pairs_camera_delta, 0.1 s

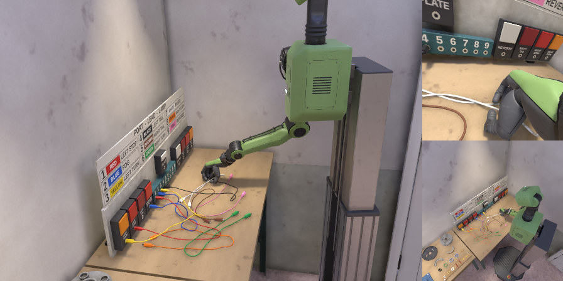R -12 199 1792, -23 96 17, -69 -28 66, 7, tips 17 31 107, 18 63 108, 6 43 75, -10 40 67. Base. Camera 877, -4 -92 -39

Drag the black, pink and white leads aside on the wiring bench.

position x=+0 y=+2 z=+1 grip=-7 thumb thumb_x=+0 thumb_y=+4 thumb_z=-1 index index_x=+0 index_y=-6 index_z=+0 middle middle_x=+0 middle_y=+0 middle_z=+0 ring ring_x=+0 ring_y=+0 ring_z=+0 | base forward=+0 left=+0 turn_left=+0.0
